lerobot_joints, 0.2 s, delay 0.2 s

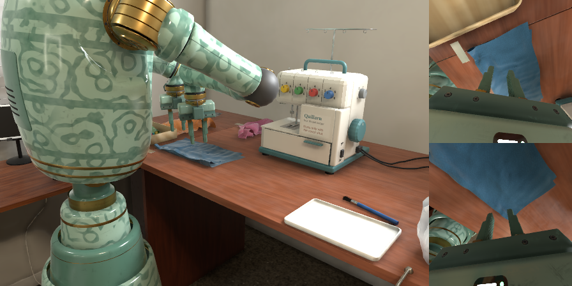R joints 69 14 -90 110 96 -117 68, 350 -2 80, 7 -2 -100, 91 -41 7, 30. L joints 69 44 -88 124 93 -104 0, 366 158 81, 4 -1 -100, 92 -40 4, 30. Torso joints 317. Base. Camera -243 -908 416, 56 77 -31, 81 -59 0
{"right_j1.pos": 68.7, "right_j2.pos": 13.7, "right_j3.pos": -89.9, "right_j4.pos": 110.5, "right_j5.pos": 96.3, "right_j6.pos": -116.5, "right_j7.pos": 68.5, "right_grip.pos": 27, "left_j1.pos": 69.4, "left_j2.pos": 44.1, "left_j3.pos": -88.2, "left_j4.pos": 124.2, "left_j5.pos": 93.0, "left_j6.pos": -103.7, "left_j7.pos": -0.1, "left_grip.pos": 27, "t1.pos": 316.7, "forward.pos": 0.0, "left.pos": 0.0, "turn_left.pos": 0.0}

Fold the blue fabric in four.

{"right_j1.pos": 70.5, "right_j2.pos": 10.8, "right_j3.pos": -89.9, "right_j4.pos": 106.3, "right_j5.pos": 99.7, "right_j6.pos": -114.6, "right_j7.pos": 83.1, "right_grip.pos": 27, "left_j1.pos": 71.6, "left_j2.pos": 40.1, "left_j3.pos": -86.2, "left_j4.pos": 115.4, "left_j5.pos": 99.2, "left_j6.pos": -104.6, "left_j7.pos": -21.4, "left_grip.pos": 27, "t1.pos": 316.7, "forward.pos": 0.0, "left.pos": 0.0, "turn_left.pos": 0.0}
